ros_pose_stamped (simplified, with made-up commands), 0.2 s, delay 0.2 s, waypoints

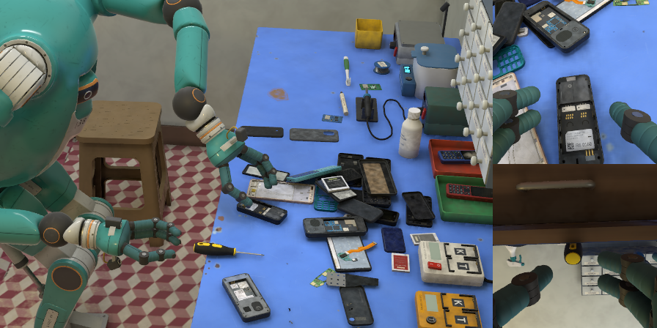R 425 -436 771, 100 -1 -6, 1 100 -2, 39, tips 0 -28 145, 12 28 146, -12 28 146. L 587 -284 817, 67 -31 -68, -53 -84 -14, 60, tips 0 39 145, 12 -38 146, -12 -38 146. Camera 684 -1731 1784, -7 85 -53, 100 10 2
right_pose: {position: {x: 0.4253, y: -0.4356, z: 0.7712}, orientation: {x: 0.000, y: 0.729, z: -0.010, w: 0.684}}
right_gripper: {position: 0.0389}
right_thumb: {thumb_x: 0.0000, thumb_y: -0.0283, thumb_z: 0.1453}
right_index: {index_x: 0.0115, index_y: 0.0278, index_z: 0.1463}
right_middle: {middle_x: -0.0115, middle_y: 0.0278, middle_z: 0.1463}
left_pose: {position: {x: 0.5872, y: -0.2843, z: 0.8165}, orientation: {x: 0.871, y: -0.282, z: 0.399, w: 0.051}}
left_gripper: {position: 0.0604}
left_thumb: {thumb_x: 0.0000, thumb_y: 0.0395, thumb_z: 0.1454}
left_index: {index_x: 0.0115, index_y: -0.0380, index_z: 0.1463}
left_middle: {middle_x: -0.0115, middle_y: -0.0380, middle_z: 0.1463}

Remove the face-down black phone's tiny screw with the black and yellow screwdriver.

right_pose: {position: {x: 0.4565, y: -0.4402, z: 0.7713}, orientation: {x: 0.000, y: 0.734, z: -0.009, w: 0.679}}
right_gripper: {position: 0.0286}
right_thumb: {thumb_x: 0.0000, thumb_y: -0.0258, thumb_z: 0.1453}
right_index: {index_x: 0.0115, index_y: 0.0260, index_z: 0.1463}
right_middle: {middle_x: -0.0115, middle_y: 0.0260, middle_z: 0.1463}
left_pose: {position: {x: 0.5901, y: -0.2863, z: 0.7953}, orientation: {x: 0.871, y: -0.282, z: 0.398, w: 0.051}}
left_gripper: {position: 0.0505}
left_thumb: {thumb_x: 0.0000, thumb_y: 0.0373, thumb_z: 0.1455}
left_index: {index_x: 0.0115, index_y: -0.0350, index_z: 0.1463}
left_middle: {middle_x: -0.0115, middle_y: -0.0350, middle_z: 0.1463}
